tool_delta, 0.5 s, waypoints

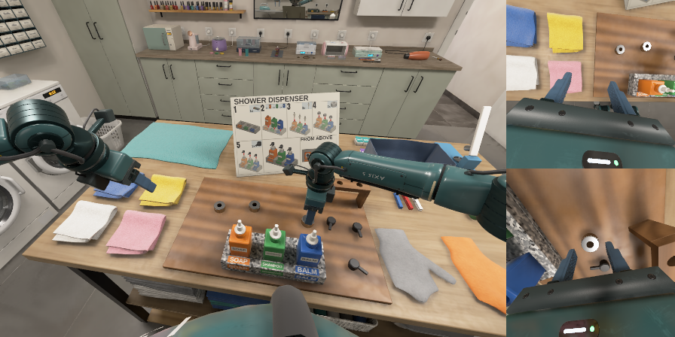R 170 514 383, 1 100 1, 31 -1 95, 54. L -267 342 337, 13 91 39, 95 0 -31, 68. Base. Camera 580, 0 66 75, 100 0 0

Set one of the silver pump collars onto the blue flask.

R500499539500501500500
